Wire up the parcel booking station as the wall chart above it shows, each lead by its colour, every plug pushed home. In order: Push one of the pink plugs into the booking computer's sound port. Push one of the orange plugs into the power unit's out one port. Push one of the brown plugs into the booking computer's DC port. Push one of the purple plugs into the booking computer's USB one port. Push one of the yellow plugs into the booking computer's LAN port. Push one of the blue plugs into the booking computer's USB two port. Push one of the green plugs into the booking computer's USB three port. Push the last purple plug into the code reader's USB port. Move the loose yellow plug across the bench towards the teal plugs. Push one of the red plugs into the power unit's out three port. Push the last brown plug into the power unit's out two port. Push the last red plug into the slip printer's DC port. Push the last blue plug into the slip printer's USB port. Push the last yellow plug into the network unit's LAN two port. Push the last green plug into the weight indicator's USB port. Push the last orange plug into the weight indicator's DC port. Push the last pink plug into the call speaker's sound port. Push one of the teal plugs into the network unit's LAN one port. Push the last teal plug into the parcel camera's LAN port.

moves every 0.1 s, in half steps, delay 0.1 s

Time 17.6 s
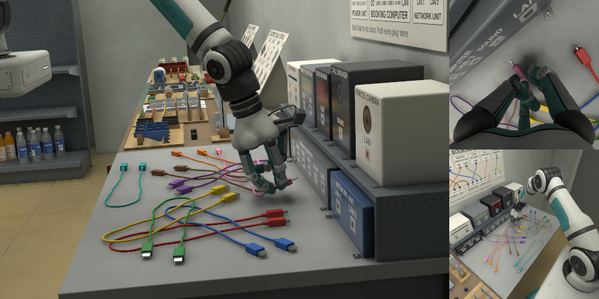C514 R520584538535594504407535490030t500528600i510497647m512516646r488517647l485496648e430456568

R527500502
R523498503499500497500
R518498503
R516496502
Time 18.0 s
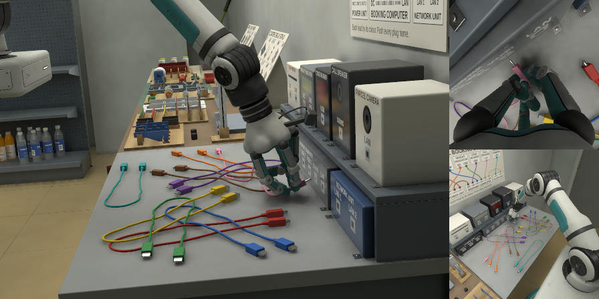C514 R525585539537593504408537489030t500528601i510497647m512516646r488517647l485496648e432459568

R514496503
R506494502501500498500
R500486500500502496500
R498480499500502494500
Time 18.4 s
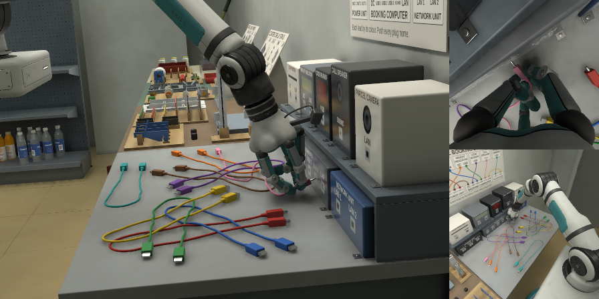C514 R527583539538592504408538490031t500528600i511497647m512516646r488517647l485497648e432459569

R497482503500502494500
R499488502
hold
R497498501
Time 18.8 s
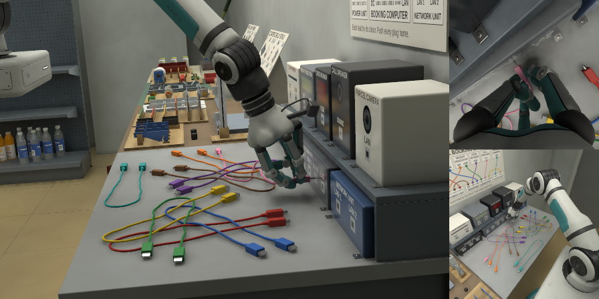C514 R527581539541591504409541491030t500528601i511497647m512516646r488517647l485497648e431457569

hold
hold
hold
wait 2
Ri498500500m496495500r503495500l503501499
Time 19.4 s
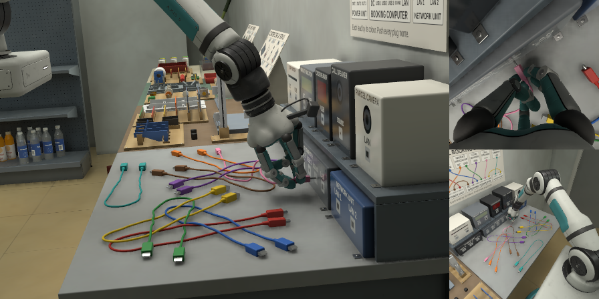C514 R527581539541591504409541491030t500528600i511497647m512516646r488517647l485497648e431457569

Ri497500500l504501499
Ri496500500r503495500
Rt500500499i494500498m497496500r503495500l504501499
Ri493499496m496495499r503495499l504502499
